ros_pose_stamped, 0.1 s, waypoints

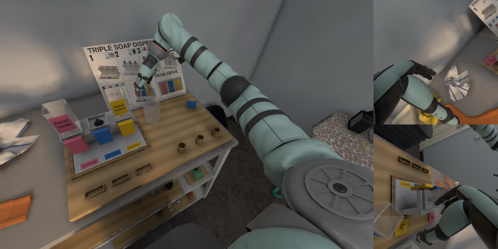R 600 -162 1051, 32 25 -91, -59 81 1, 41, tips 12 3 105, 13 75 105, 5 37 62. L 499 331 1240, 0 0 -100, -100 0 0, 81, tips 13 10 103, 18 -89 104, 3 -90 105. Base. Head -31 41. Camera 131 -43 1368, 55 -39 -74, -51 -86 7
right_pose: {position: {x: 0.6001, y: -0.1618, z: 1.0513}, orientation: {x: -0.302, y: 0.930, z: 0.068, w: 0.197}}
right_gripper: {position: 0.0408}
right_thumb: {thumb_x: 0.0124, thumb_y: 0.0026, thumb_z: 0.1047}
right_index: {index_x: 0.0127, index_y: 0.0754, index_z: 0.1054}
right_middle: {middle_x: 0.0055, middle_y: 0.0365, middle_z: 0.0620}
left_pose: {position: {x: 0.4990, y: 0.3308, z: 1.2402}, orientation: {x: -0.707, y: 0.707, z: 0.001, w: 0.000}}
left_gripper: {position: 0.0806}
left_thumb: {thumb_x: 0.0127, thumb_y: 0.0103, thumb_z: 0.1033}
left_index: {index_x: 0.0178, index_y: -0.0890, index_z: 0.1043}
left_middle: {middle_x: 0.0034, middle_y: -0.0895, middle_z: 0.1052}
base: {forward: 0.0000, left: 0.0000, turn_left: 0.000}
head: {pan: -0.541, tilt: 0.724}

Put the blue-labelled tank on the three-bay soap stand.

right_pose: {position: {x: 0.6061, y: -0.1855, z: 0.9976}, orientation: {x: -0.364, y: 0.896, z: 0.098, w: 0.236}}
right_gripper: {position: 0.0410}
right_thumb: {thumb_x: 0.0133, thumb_y: 0.0028, thumb_z: 0.1047}
right_index: {index_x: 0.0127, index_y: 0.0756, index_z: 0.1054}
right_middle: {middle_x: 0.0055, middle_y: 0.0367, middle_z: 0.0618}
left_pose: {position: {x: 0.4993, y: 0.3313, z: 1.2397}, orientation: {x: -0.707, y: 0.707, z: 0.001, w: 0.000}}
head: {pan: -0.545, tilt: 0.720}
